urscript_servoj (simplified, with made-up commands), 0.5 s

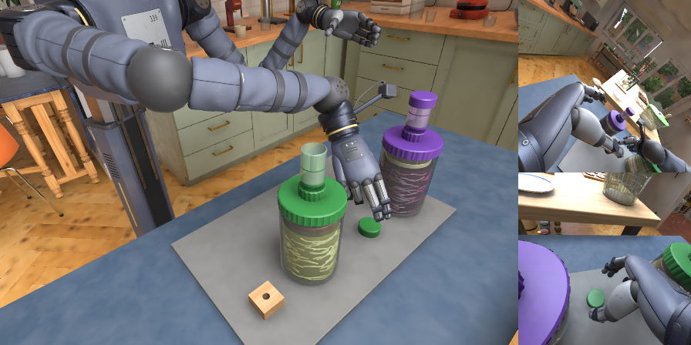R joints 85 8 -106 65 50 -80 134, 697 -71 93, 29 15 -94, 49 -87 1, 72, tips 15 3 125, 24 90 125, 7 90 125, -10 40 66, -22 40 59. L joints 19 20 23 120 64 -74 59, 544 261 329, 37 -91 -20, -93 -38 2, 96, tips 15 12 123, 21 -106 124, 4 -106 125, -13 -107 122, -28 -104 102. Torso joints 698. Base. Camera 737 -572 498, -42 70 -58, 88 47 -6
right: servoj([1.4763, 0.1445, -1.8422, 1.1269, 0.8740, -1.3951, 2.3423])
right: rq_move(64)
right: set_thumb([0.015, 0.003, 0.125])
right: set_index([0.024, 0.090, 0.125])
right: set_middle([0.007, 0.090, 0.125])
right: set_ring([-0.010, 0.040, 0.066])
right: set_little([-0.022, 0.040, 0.059])
left: servoj([0.3267, 0.3572, 0.4019, 2.0990, 1.1131, -1.2938, 1.0306])
left: rq_move(0)
left: set_thumb([0.015, 0.012, 0.123])
left: set_index([0.021, -0.106, 0.124])
left: set_middle([0.004, -0.106, 0.125])
left: set_ring([-0.013, -0.107, 0.122])
left: set_little([-0.028, -0.104, 0.102])
set_torso([0.698])
set_base([0.000, 0.000, 0.0000])

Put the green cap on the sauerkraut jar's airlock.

right: servoj([1.4159, 0.1076, -1.8512, 1.0325, 0.8538, -1.3585, 2.3303])
right: set_index([0.023, 0.090, 0.125])
left: servoj([0.3261, 0.3566, 0.4023, 2.0983, 1.1139, -1.2932, 1.0294])
set_base([0.000, 0.000, -0.0001])
